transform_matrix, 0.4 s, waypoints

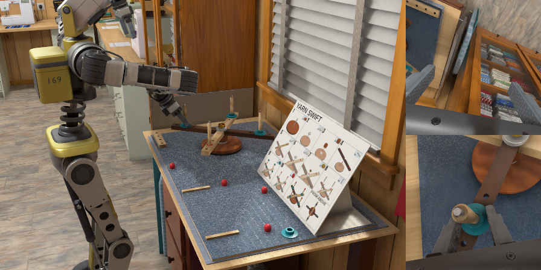R 438 10 108, 57 -7 -82, -12 -99 0, 38. L 324 340 437, 26 0 -97, 0 100 0, 110. Base. Camera -227 -1614 778, 38 84 -39, 90 -43 -2
right matrix: 0.813 -0.123 0.570 0.438 -0.102 -0.992 -0.068 0.010 0.574 -0.003 -0.819 0.108; gripper: 0.038
left matrix: -0.966 -0.001 0.257 0.324 -0.001 1.000 -0.001 0.340 -0.257 -0.001 -0.966 0.437; gripper: 0.110
base: 0.000 0.000 0.000

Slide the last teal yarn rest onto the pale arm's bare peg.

right matrix: 0.812 -0.134 0.568 0.409 -0.111 -0.991 -0.076 0.002 0.573 -0.001 -0.820 0.190
